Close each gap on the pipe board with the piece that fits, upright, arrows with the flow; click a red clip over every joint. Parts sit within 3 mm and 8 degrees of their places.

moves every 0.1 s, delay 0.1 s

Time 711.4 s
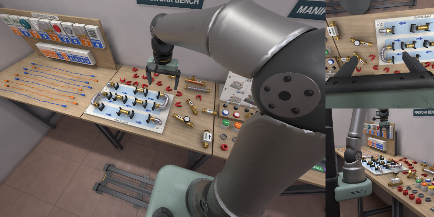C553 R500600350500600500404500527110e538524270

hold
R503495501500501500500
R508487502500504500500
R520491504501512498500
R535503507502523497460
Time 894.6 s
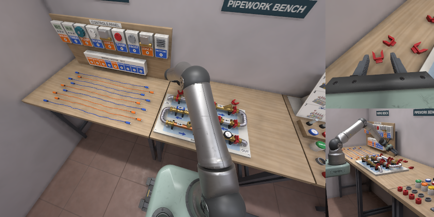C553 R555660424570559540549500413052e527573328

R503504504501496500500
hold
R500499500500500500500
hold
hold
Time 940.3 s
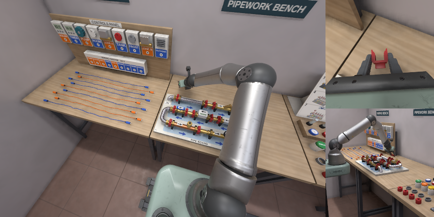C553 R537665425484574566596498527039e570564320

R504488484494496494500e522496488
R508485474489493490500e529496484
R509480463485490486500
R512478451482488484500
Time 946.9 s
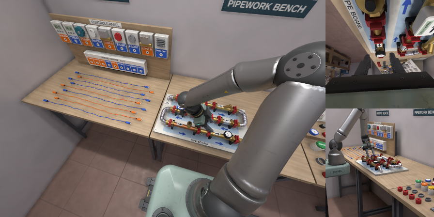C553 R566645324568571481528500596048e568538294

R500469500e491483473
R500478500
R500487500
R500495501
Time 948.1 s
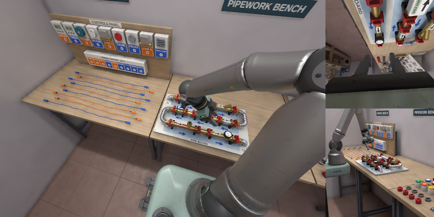C553 R566632324568571480528500596048e564529281

done
